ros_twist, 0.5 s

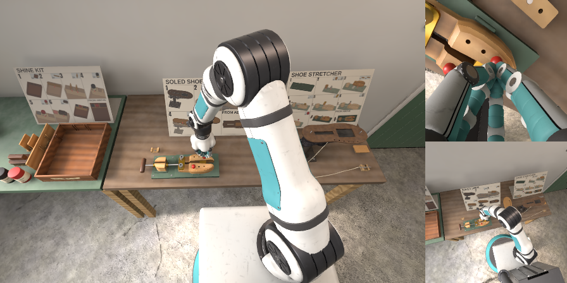R 475 213 97, 0 0 -100, -31 -95 0, 5, tips 0 -10 148, 8 -2 151, 5 8 150, -7 10 148, -8 -2 151. Base. Camera 13 187 916, 54 -2 -84, -3 -100 0

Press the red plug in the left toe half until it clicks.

twist: {linear: {x: -0.002, y: -0.001, z: 0.209}, angular: {x: 0.00, y: 0.00, z: 0.00}}
gripper: {position: 0.040}
thumb: {thumb_x: 0.000, thumb_y: -0.029, thumb_z: -0.002}
index: {index_x: 0.037, index_y: -0.012, index_z: -0.001}
middle: {middle_x: 0.018, middle_y: 0.027, middle_z: -0.003}
ring: {ring_x: -0.021, ring_y: 0.028, ring_z: 0.006}
little: {little_x: -0.038, little_y: -0.011, little_z: -0.002}
cmd_vel: {linear: {x: 0.000, y: 0.000}, angular: {z: 0.000}}
